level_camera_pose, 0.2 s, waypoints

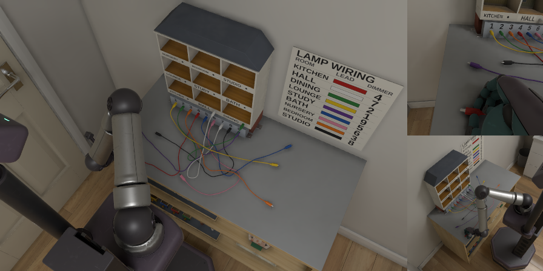R -427 1330 774, -28 87 41, 83 0 56, 2, tips 17 33 106, 19 57 107, 6 43 74, -10 40 66, -21 39 59. Base. Camera 1327, -4 85 52, 100 5 0
R393833444472587541583500556002t500500500i500500500m500500500r500500500l500500500 B500500500

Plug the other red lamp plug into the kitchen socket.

R393829444472587541583500556000t502515492i503486492m500500497r500500498l500500498
